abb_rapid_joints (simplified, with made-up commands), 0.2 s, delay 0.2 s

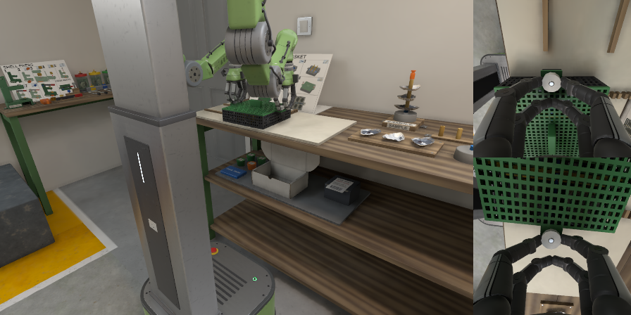R joints -22 2 34 80 114 155 127, 475 -38 886, 0 0 -100, 99 16 0, 21, tips 18 -20 146, 18 18 145, -18 5 141, -18 -5 141. L joints 5 -14 53 75 63 -151 -122, 465 227 889, -1 0 -100, 100 0 -1, 21, tips 19 17 146, 18 -20 146, -18 -5 141, -18 5 141. Torso joints 736. Base. Camera -502 -716 1180, 65 65 -40, 69 -72 -6
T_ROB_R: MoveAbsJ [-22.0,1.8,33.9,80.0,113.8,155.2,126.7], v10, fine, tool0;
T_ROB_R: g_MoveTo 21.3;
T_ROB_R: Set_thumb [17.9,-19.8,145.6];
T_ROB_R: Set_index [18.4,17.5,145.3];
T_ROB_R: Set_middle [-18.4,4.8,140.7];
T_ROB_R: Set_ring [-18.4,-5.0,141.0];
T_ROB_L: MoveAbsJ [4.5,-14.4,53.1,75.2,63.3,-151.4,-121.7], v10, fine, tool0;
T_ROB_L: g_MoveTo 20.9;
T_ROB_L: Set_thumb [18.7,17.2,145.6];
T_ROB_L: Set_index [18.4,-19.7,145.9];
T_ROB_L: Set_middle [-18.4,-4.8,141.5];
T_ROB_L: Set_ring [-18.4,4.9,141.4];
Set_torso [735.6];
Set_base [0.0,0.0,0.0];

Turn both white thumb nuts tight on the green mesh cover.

T_ROB_R: MoveAbsJ [-22.0,1.7,34.3,79.7,113.7,155.2,125.6], v10, fine, tool0;
T_ROB_R: g_MoveTo 23.2;
T_ROB_R: Set_thumb [18.0,-20.9,145.5];
T_ROB_R: Set_index [18.4,18.8,145.5];
T_ROB_R: Set_middle [-18.4,5.8,140.7];
T_ROB_R: Set_ring [-18.4,-6.1,141.0];
T_ROB_L: MoveAbsJ [4.4,-14.9,52.8,76.2,62.7,-150.7,-121.5], v20, fine, tool0;
T_ROB_L: g_MoveTo 22.7;
T_ROB_L: Set_thumb [18.8,18.3,145.6];
T_ROB_L: Set_index [18.4,-20.9,146.1];
T_ROB_L: Set_middle [-18.4,-5.9,141.5];
T_ROB_L: Set_ring [-18.4,6.0,141.5];
